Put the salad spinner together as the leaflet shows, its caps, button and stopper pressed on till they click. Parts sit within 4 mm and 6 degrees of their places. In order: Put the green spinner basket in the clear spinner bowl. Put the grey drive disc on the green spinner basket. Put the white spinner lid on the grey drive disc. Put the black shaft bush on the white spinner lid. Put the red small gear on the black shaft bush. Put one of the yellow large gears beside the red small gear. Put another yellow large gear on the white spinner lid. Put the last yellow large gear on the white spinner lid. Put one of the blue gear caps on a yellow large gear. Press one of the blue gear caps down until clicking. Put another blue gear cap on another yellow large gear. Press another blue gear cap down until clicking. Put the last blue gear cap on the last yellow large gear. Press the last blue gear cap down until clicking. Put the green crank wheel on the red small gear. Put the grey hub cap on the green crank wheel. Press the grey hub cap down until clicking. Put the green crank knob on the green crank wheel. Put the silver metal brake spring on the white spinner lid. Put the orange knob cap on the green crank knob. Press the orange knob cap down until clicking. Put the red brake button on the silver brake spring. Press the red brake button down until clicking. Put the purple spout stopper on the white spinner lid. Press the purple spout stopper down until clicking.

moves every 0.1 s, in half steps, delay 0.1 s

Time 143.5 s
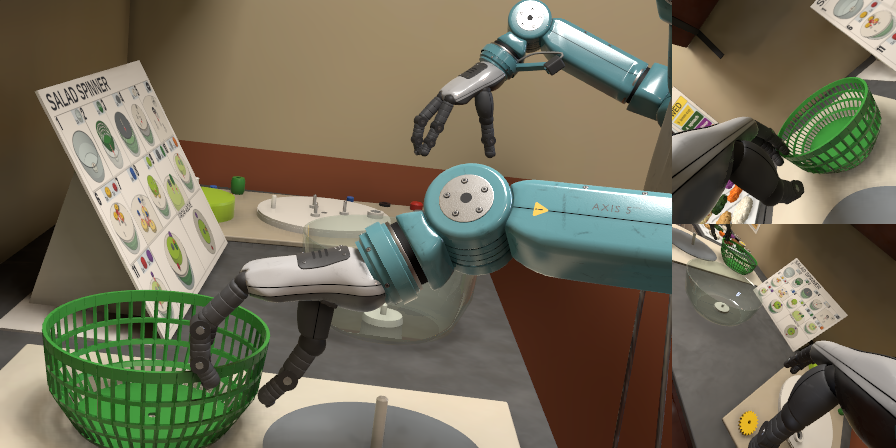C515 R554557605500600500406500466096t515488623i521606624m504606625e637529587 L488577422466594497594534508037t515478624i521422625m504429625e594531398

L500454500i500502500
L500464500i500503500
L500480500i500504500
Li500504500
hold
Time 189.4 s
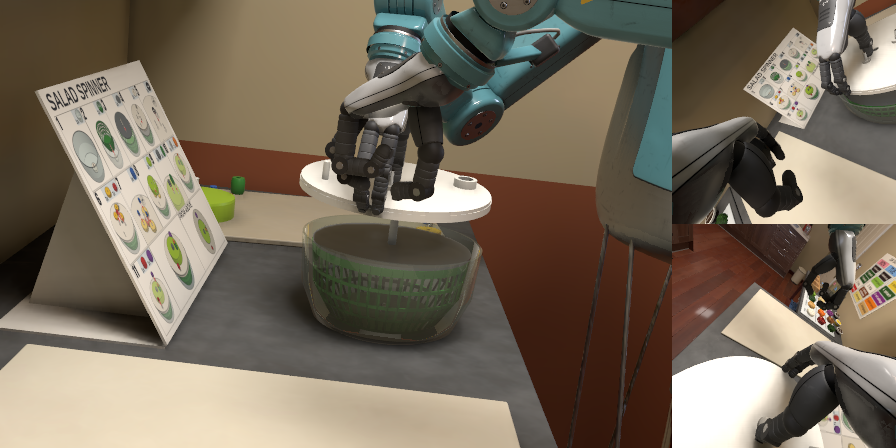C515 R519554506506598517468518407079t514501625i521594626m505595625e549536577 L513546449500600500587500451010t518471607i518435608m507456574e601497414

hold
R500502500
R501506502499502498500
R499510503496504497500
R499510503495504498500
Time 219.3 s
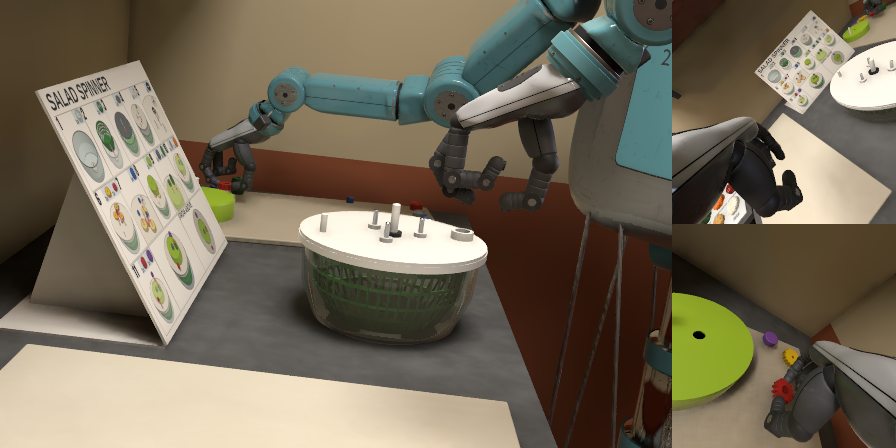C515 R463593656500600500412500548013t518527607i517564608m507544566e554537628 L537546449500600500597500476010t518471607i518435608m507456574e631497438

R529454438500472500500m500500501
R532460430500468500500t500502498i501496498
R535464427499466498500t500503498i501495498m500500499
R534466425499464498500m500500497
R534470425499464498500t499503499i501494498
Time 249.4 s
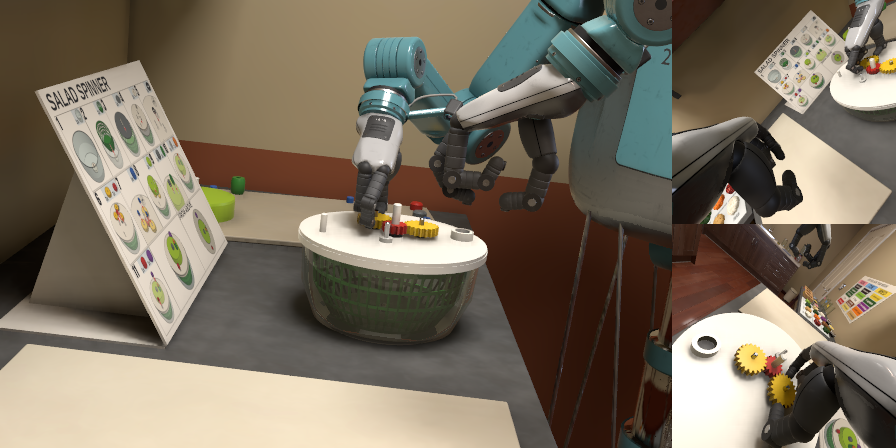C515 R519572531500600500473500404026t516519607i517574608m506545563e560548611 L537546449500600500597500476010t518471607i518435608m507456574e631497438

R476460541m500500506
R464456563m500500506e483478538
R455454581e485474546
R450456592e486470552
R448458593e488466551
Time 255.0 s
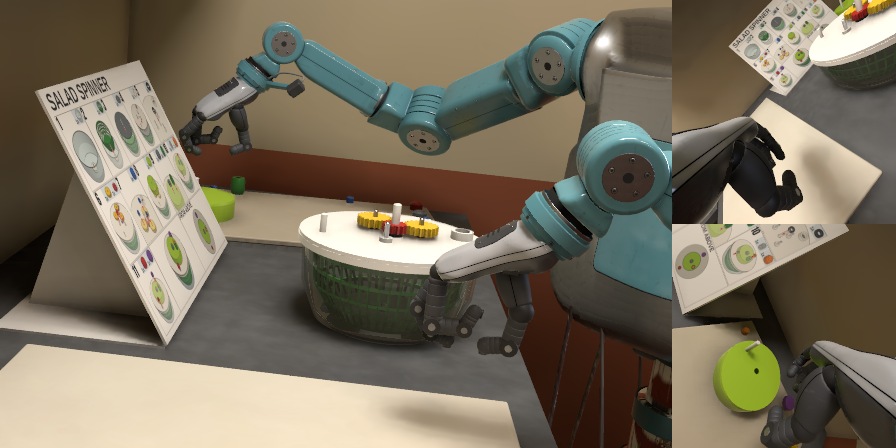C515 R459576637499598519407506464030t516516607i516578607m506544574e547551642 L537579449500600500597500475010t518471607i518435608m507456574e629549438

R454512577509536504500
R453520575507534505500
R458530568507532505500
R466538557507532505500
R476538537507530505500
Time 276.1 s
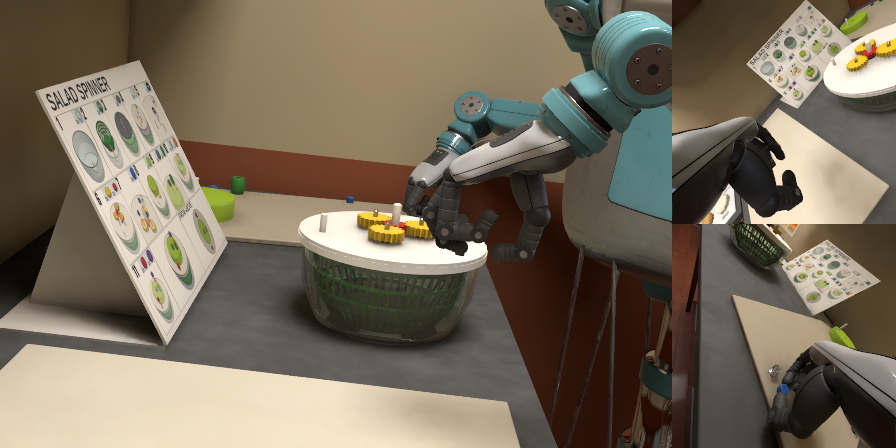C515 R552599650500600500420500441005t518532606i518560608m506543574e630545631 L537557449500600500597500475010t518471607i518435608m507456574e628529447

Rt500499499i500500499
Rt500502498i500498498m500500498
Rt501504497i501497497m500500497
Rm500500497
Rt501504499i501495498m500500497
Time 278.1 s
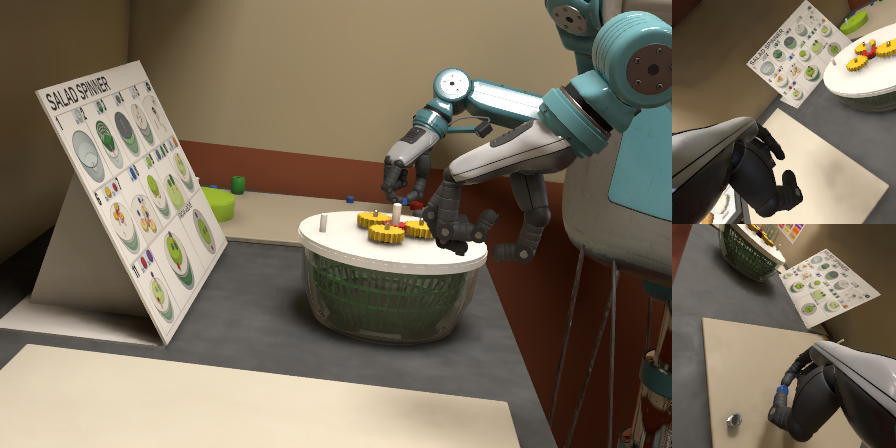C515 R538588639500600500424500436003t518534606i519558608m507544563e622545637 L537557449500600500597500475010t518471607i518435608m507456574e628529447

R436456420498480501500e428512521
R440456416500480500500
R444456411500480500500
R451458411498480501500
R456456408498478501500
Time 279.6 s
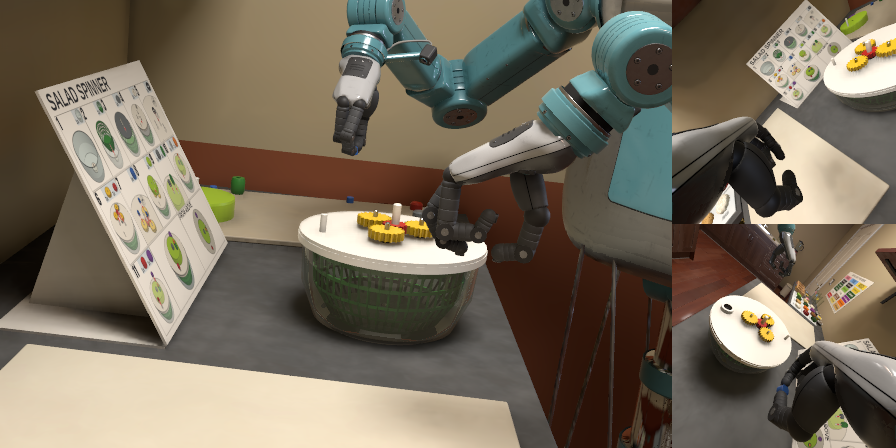C515 R512557565499600501471501404003t518534606i519558608m507544563e555539640 L537557449500600500597500475010t518471607i518435608m507456574e628529447

R539484395497478499500e433488442
R546490396497478499500e444504428
R553500400497478499500e459520418
R559514403497478499500e475534414
R555528419498478501500
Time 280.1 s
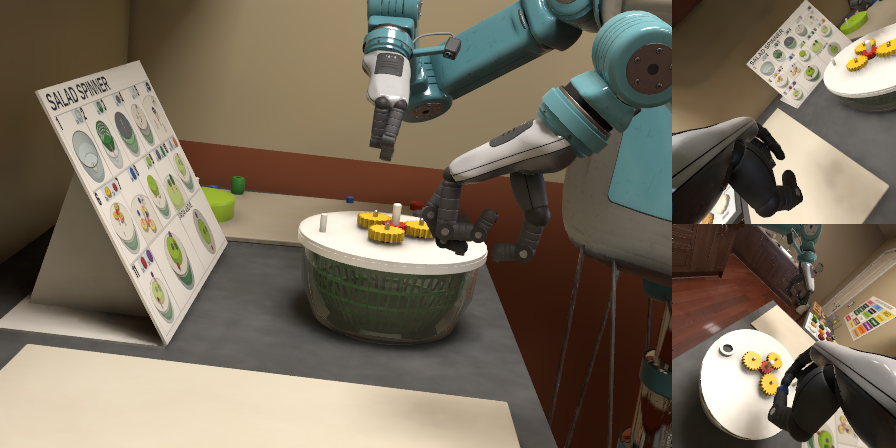C515 R521553541500600501488501401003t518534606i519558608m507544563e538538624 L537557449500600500597500475010t518471607i518435608m507456574e628529447

R546538441498480501500
R531542464497482499500
R516538483497482499500
R505528493500486500500
hold
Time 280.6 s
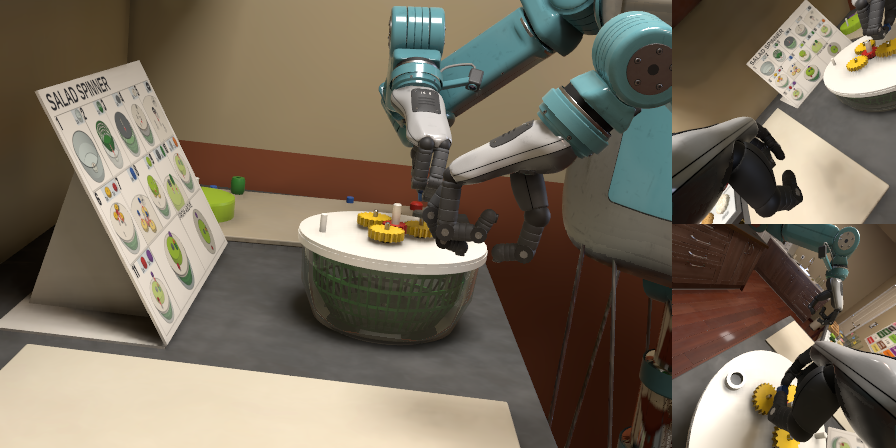C515 R533562525500600500506500400003t518534606i519558608m507544563e538545613 L537557449500600500597500475010t518471607i518435608m507456574e628529447

R500502500
hold
hold
hold
R500502500
R500506500
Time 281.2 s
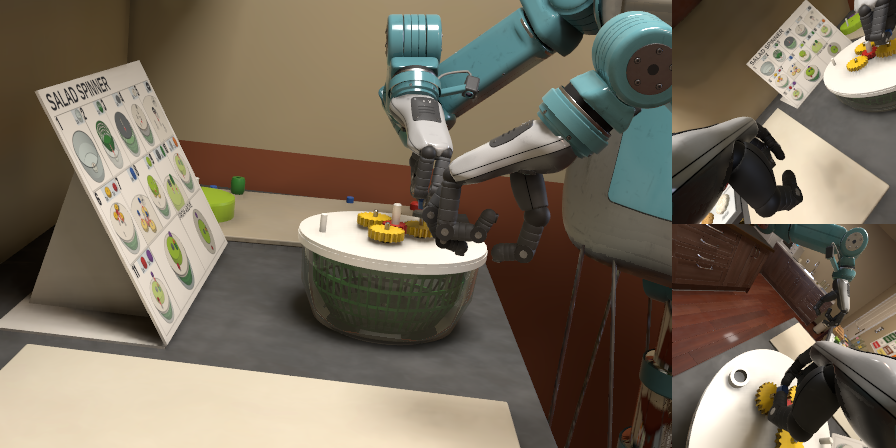C515 R533564525500600500511500401003t518534606i519558608m507544563e539545612 L537557449500600500597500475010t518471607i518435608m507456574e628529447

R501510502499500498500
R501510502
R499510503
R498508501498500501500
R500510500
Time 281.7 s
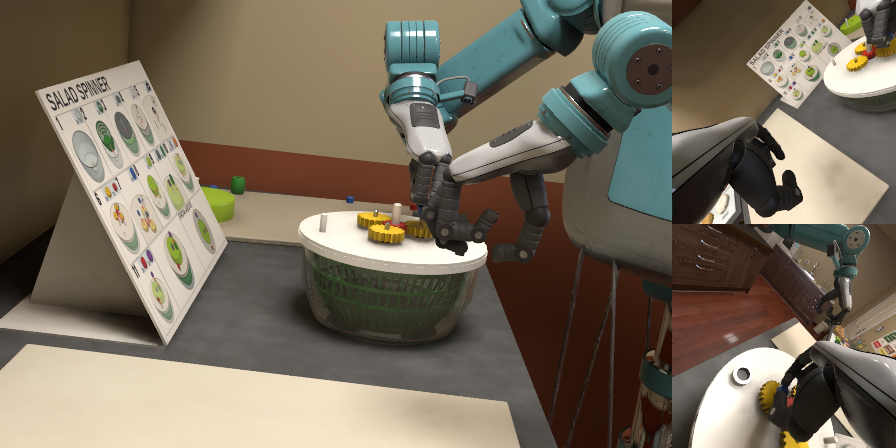C515 R533566525500600500511500401003t518534606i519558608m507544563e540545614 L537557449500600500597500475010t518471607i518435608m507456574e628529447

R500510500
R500510500
R500510500
hold
R500504500
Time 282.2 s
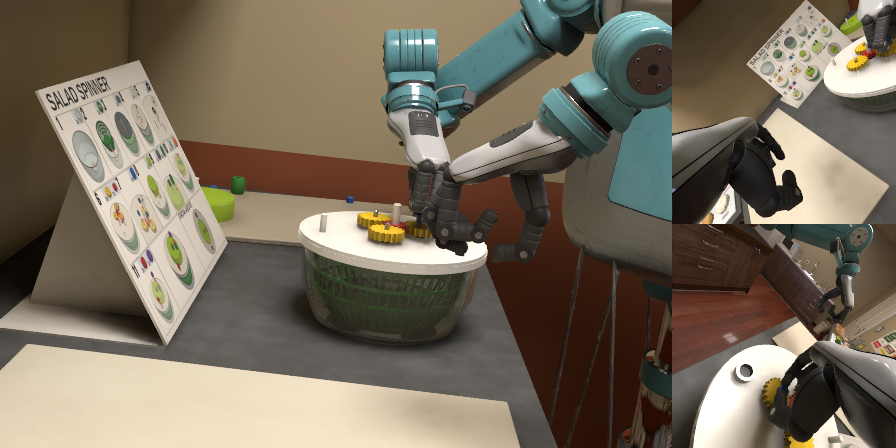C515 R533569525500600499511499401003t518534606i519558608m507544563e541546614 L537557449500600500597500475010t518471607i518435608m507456574e628529447

hold
hold
hold
Rt500502499i500497498
R500502500t501500500i500499500
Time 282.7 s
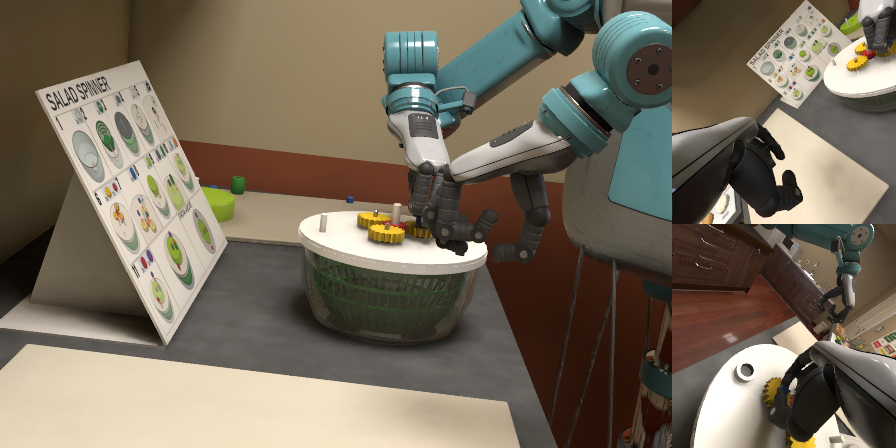C515 R533569525500600499511499401003t518534606i519558608m507544563e541546615 L537557449500600500597500475010t518471607i518435608m507456574e628529447

Rt500499500i500501500
Rt500498500i500502500
Rt499497500i500503500
Rt500497500i500503500
Rt499495500i499506500m500499504
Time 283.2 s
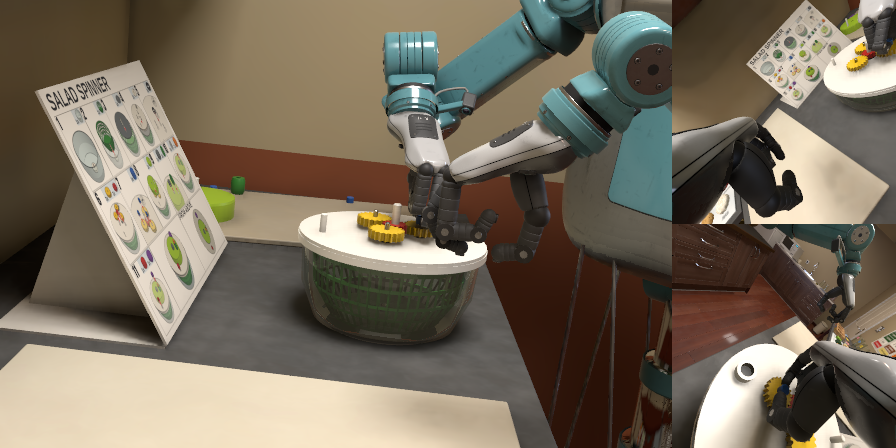C515 R533569525500600499511499401006t518532606i518560608m507544563e541546615 L537557449500600500597500475010t518471607i518435608m507456574e628529447

Rm500499507
R500490500i499504500m500499507
R501482497m500500506
R503478487m500500504
R504482478
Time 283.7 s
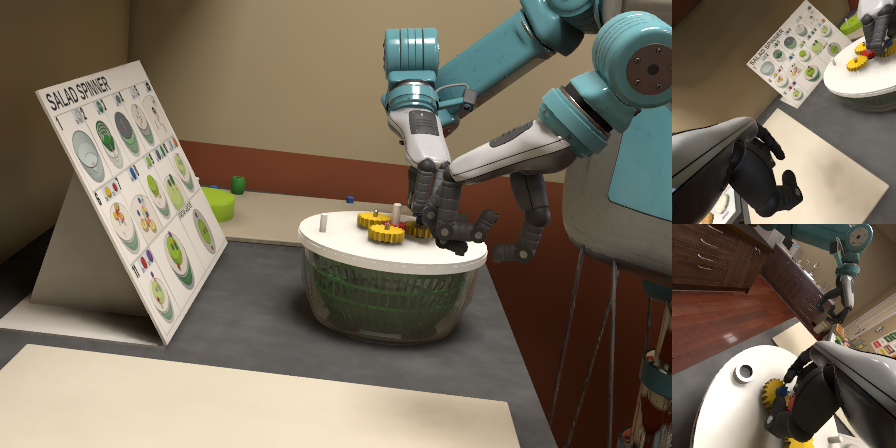C515 R533568525500600499511499401013t517527606i517566608m507543570e540546614 L537557449500600500597500475010t518471607i518435608m507456574e628529447

R506492477m500500502
R504504482
R503508492
R501510497
R500514500
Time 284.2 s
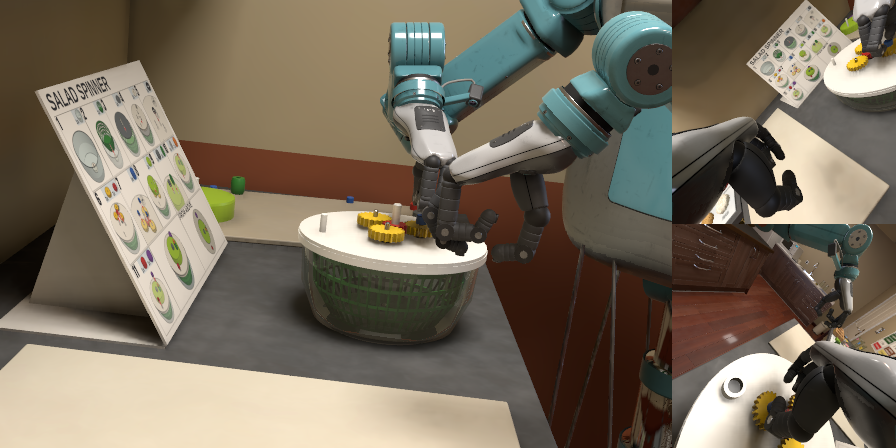C515 R534566521500600499511499401013t517527606i517567608m507543574e539547609 L537557449500600500597500475010t518471607i518435608m507456574e628529447

R500516500
R501520502t500500501
R501526502
R501532502
R500536500t501499503
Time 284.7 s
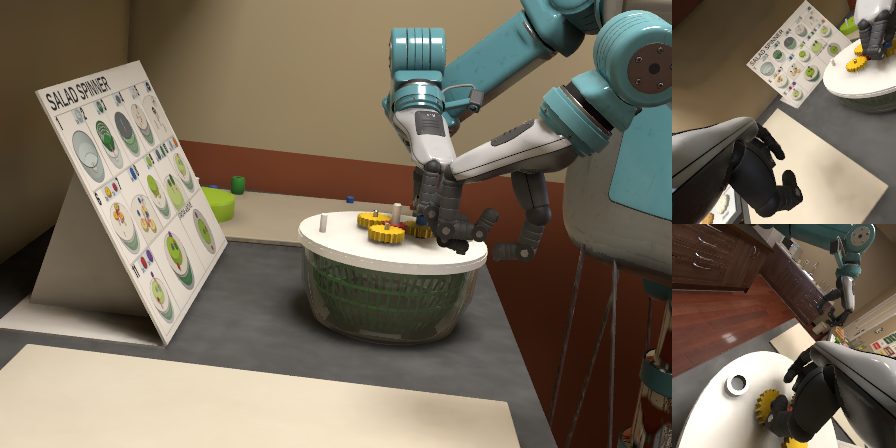C515 R534568521499600499511499401011t517529603i517567608m507543574e540547610 L537557449500600500597500475010t518471607i518435608m507456574e628529447

hold
Rt501497506
Rt501496507
Rt501495508
hold
R500514496t501494509
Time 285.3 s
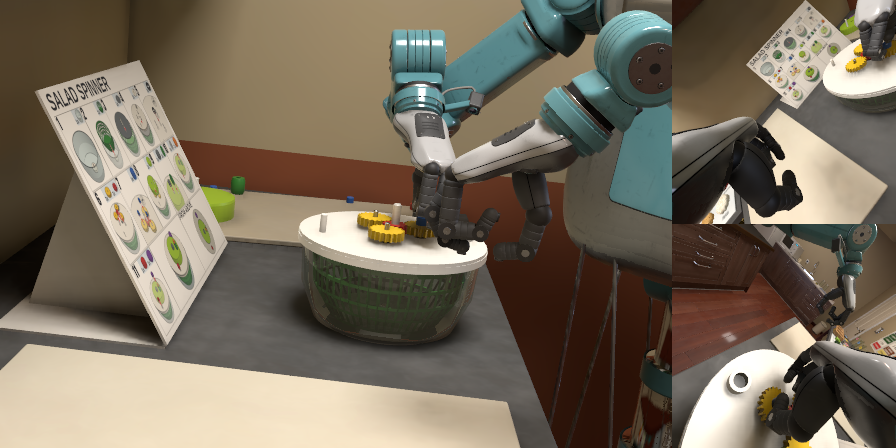C515 R534568521499600499511499401010t517530602i517567608m507543574e540547610 L537557449500600500597500475010t518471607i518435608m507456574e628529447

R502484495t501494509
R499458498501506497500t501493509
R497440504497518499500e487490488
R487446527497526499500t500502498e496488513
R471468559499530498500t499504495e505482555
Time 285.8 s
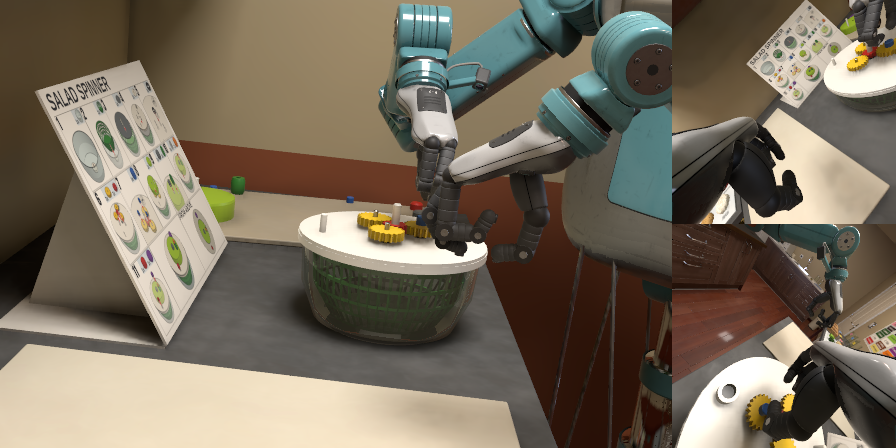C515 R534559521500600499503499400017t518523612i517567608m507543574e537546608 L537557448500600500597500475010t518471607i518435608m507456574e628529447

R457486584500532500500t499504495e517474588
R453498593500534500500e529472597
R453502593500534500500e538474593
R452506591502534499500e546478582
R452508591503536501500e553488570
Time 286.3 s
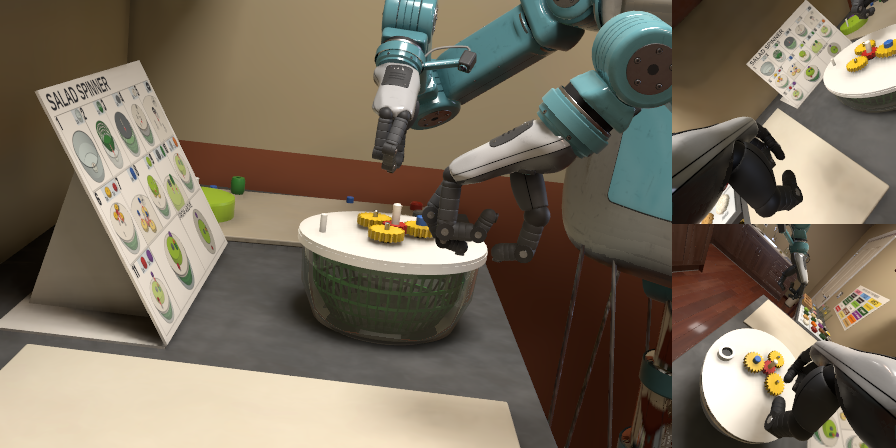C515 R523557543500600499473499404013t517527607i517567608m507543574e543540628 L537557449500600500597500475010t518471607i518435608m507456574e628529447

R452508591501536502500e559498555
R454508590501538502500e561510541
R452510591502538499500
R453512593502538499500
R453512593502538499500
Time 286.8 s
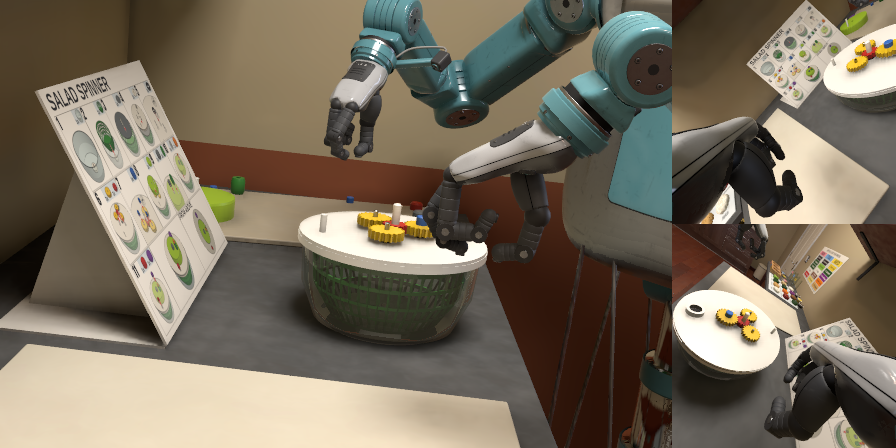C515 R510559567500600499443499418013t517527607i517567608m507543574e558540641 L537557449500600500597500475010t518471607i518435608m507456574e628529447

R452512591501540502500
R452512591501540502500
R452514591502540499500
R452514591502540499500
R454514590501540502500
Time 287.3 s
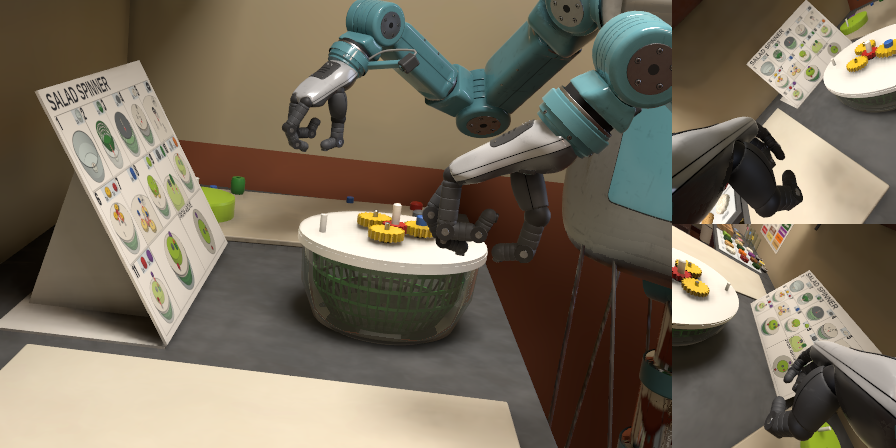C515 R499561589500600499420499440013t517527607i517567608m507543574e569543645 L537557449500600500597500475010t518471607i518435608m507456574e628529447

R454514590501540502500
R454514590502540499500
R454514590502540499500
R454516590501540502500
R454518590501540502500
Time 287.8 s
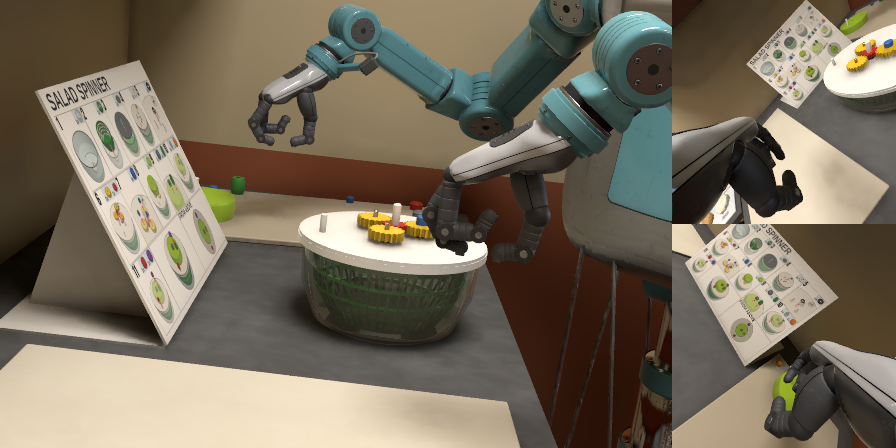C515 R487565612500600499404500472013t517527607i517567608m507543574e571544645 L537557449500600500597500475010t518471607i518435608m507456574e628529447

R453518589503538501500
R451516589503538501500
R451518589501538502500
R453520589501538502500
R453522589500536500500
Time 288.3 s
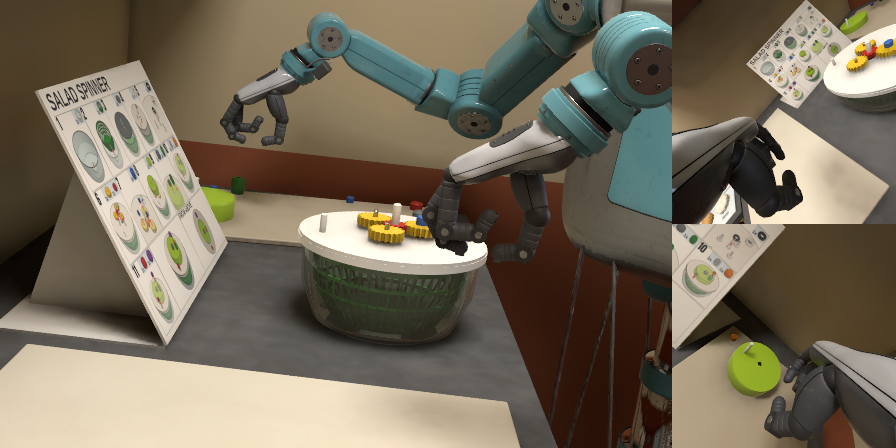C515 R473570638500600499400500510013t517527607i517567608m507543574e567543643 L537557449500600500597500475010t518471607i518435608m507456574e628529447

R454526588502536499500
R454528586503536501500
R454532586503534501500
R455536581501534502500
R460542572501534502500
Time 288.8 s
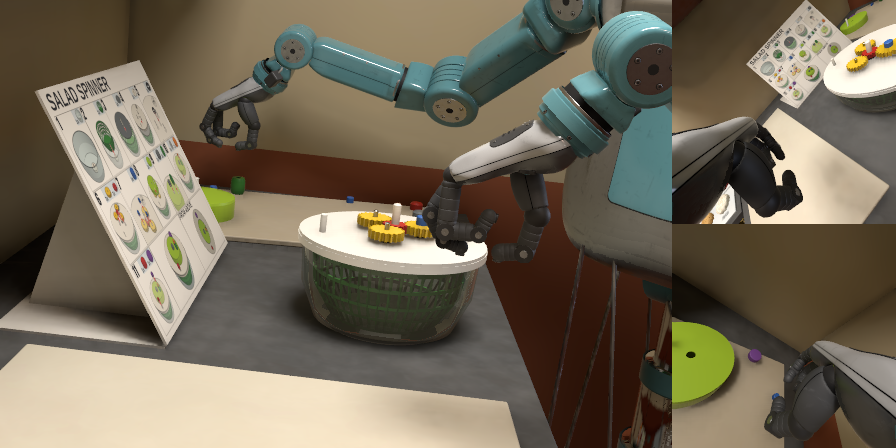C515 R463577659500600500407501538013t517527607i517567608m507543574e556539641 L537557449500600500597500475010t518471607i518435608m507456574e628529447

R471542553503532501500
R482538531503530501500
R491528513501522502500
R496514504501512502500
hold
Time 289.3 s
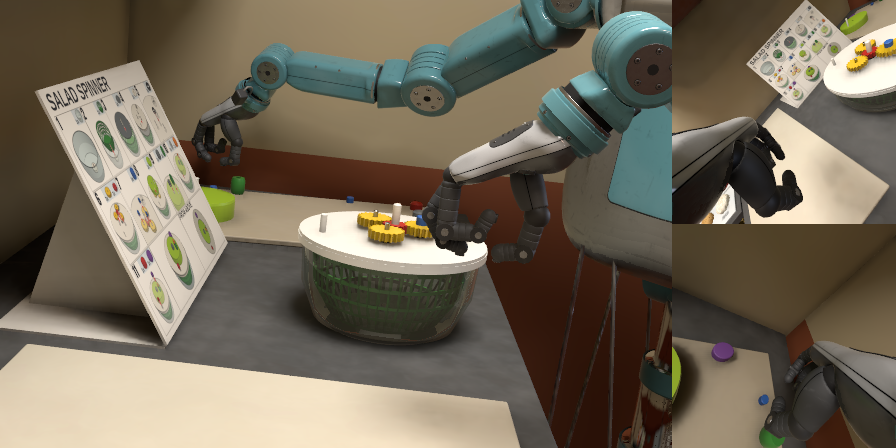C515 R456587671500600500421500562013t517527607i517567608m507543574e546535636 L537557449500600500597500475010t518471607i518435608m507456574e628529447

hold
hold
hold
R500522500
R500544500
R500552500
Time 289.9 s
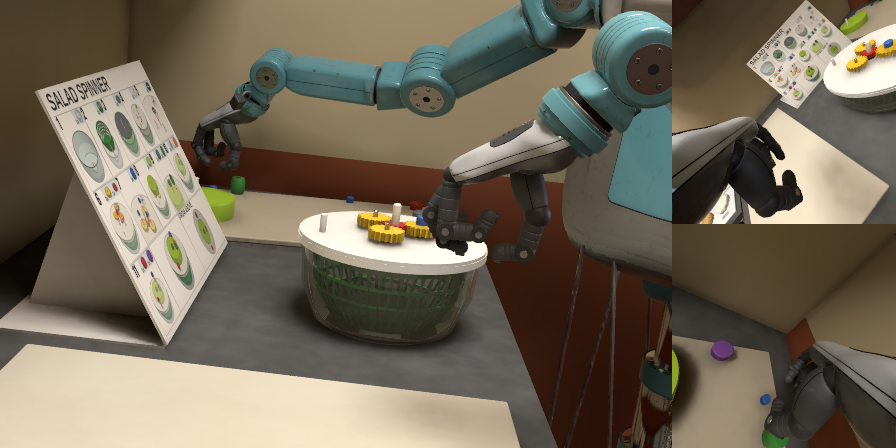C515 R456588671499600500422499562013t517527607i517567608m507543574e545535636 L537557449500600500597500475010t518471607i518435608m507456574e628529447

R499546498
R500534500
R500524500
hold
R500504500
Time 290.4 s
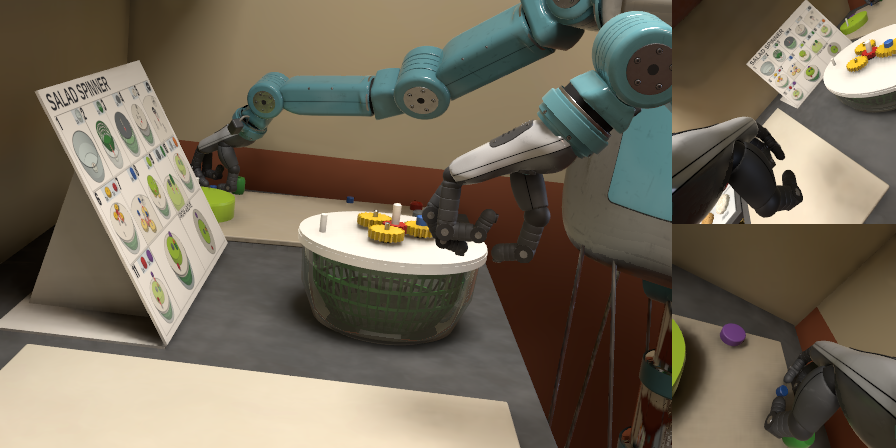C515 R456599671500600500422500562013t517527607i517567608m507543574e542535632 L537557449500600500597500475010t518471607i518435608m507456574e628529447

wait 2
Rt501504500i501495500
hold
Ri501495500
Rt500502500i500495500
Rt500502500i500495500
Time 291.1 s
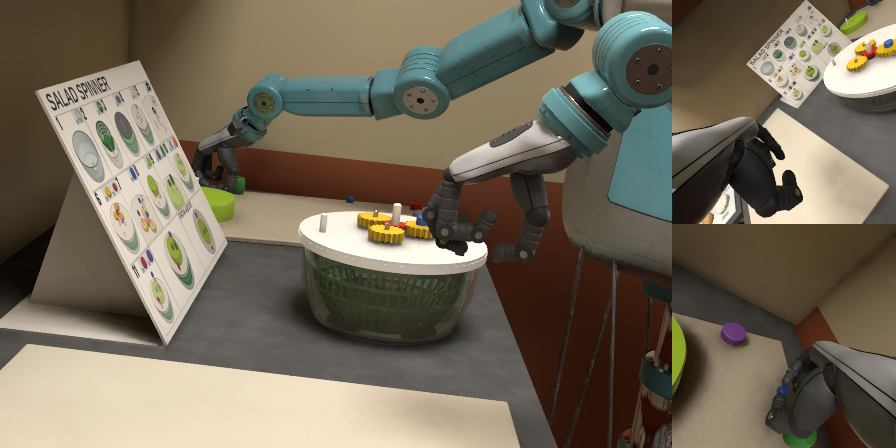C515 R456599671500600500422500562007t518530607i518562608m507543574e542535632 L537557449500600500597500475010t518471607i518435608m507456574e628529447

Rt500502500i501495500
Rt500503500i501495500
Rt500500499i500499499
Rt500503497i500497497m500500498
Rt501505496i501496496m500500497
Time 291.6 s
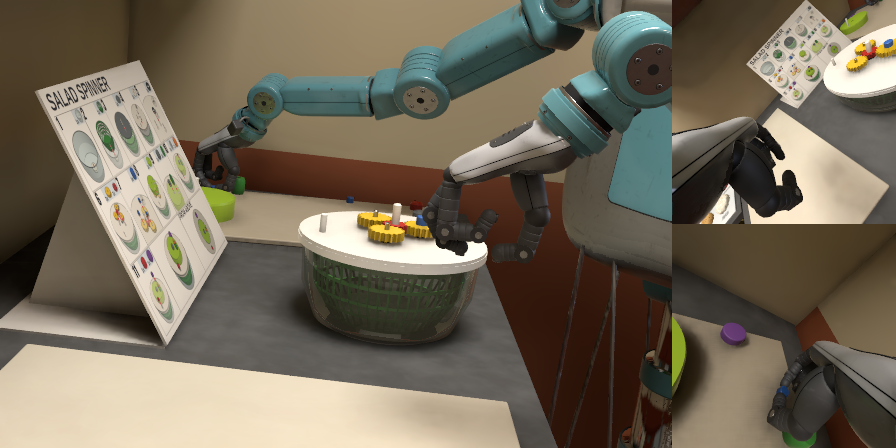C515 R456599671500600500422500562003t518532607i519557609m507543574e542535632 L537557449500600500597500475010t518471607i518435608m507456574e628529447

Rm500500497
Rt500505498i501494498m500500497
Rm500500497
Rm500500497
hold
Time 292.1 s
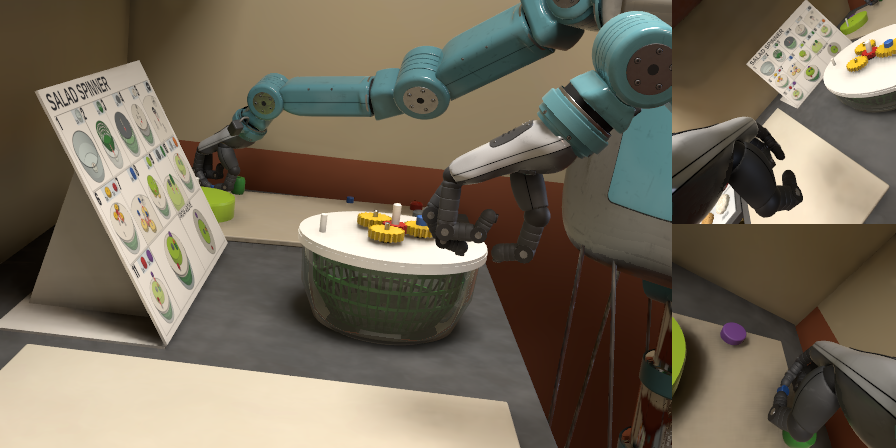C515 R456599671500600500422500562002t518533606i519558608m507543569e542535632 L537557449500600500597500475010t518471607i518435608m507456574e628529447

Rm500500497
hold
R500498500i501494497m500500497
R503490496
R505480488t501504498m500501498
R512472474
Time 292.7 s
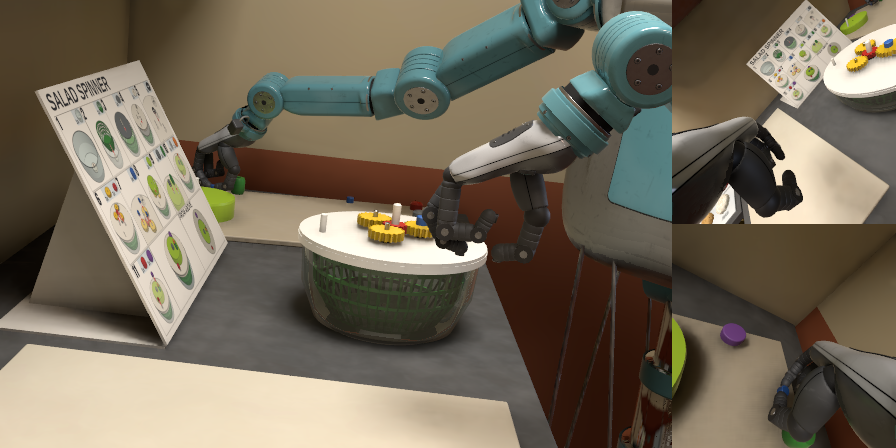C515 R456599671500600500422500562002t518533606i518557608m507543565e543536632 L537557449500600500597500475010t518471607i518435608m507456574e628529447

R519468457500498500500
R530466436500488500500m500501498
R537464419499476498500e563528522
R542462410499470498500
R540464406499468498500
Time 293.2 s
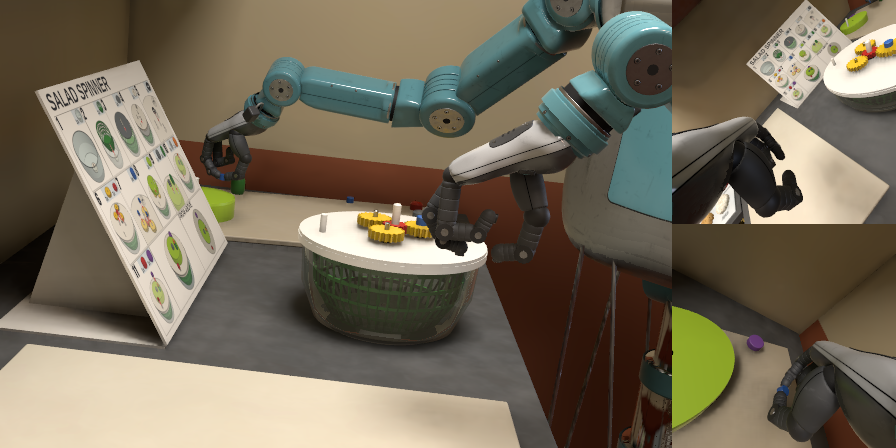C515 R462590658499600501417499556003t518533607i518557608m507545563e555543637 L537557449500600500597500475010t518471607i518435608m507456574e628529447

R540466406499466498500
R540468406499464498500
R542468405497462499500
R542470405497462499500
R540470406500462500500e521498510
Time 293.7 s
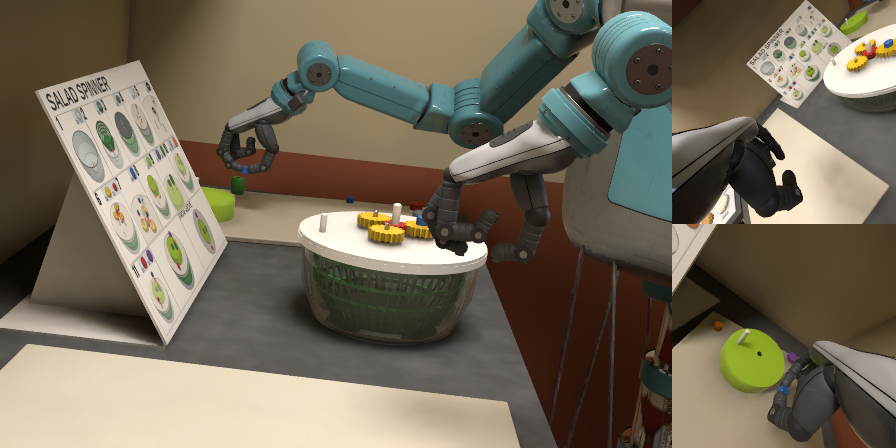C515 R473581634500600501404500528003t518533607i518557608m507545562e567547640 L537557449500600500597500475010t518471607i518435608m507456574e628529447

R539472404500462500500e514496511
R541472403497460499500
R541472403497460499500
R539472404499460498500
R539472404499460498500
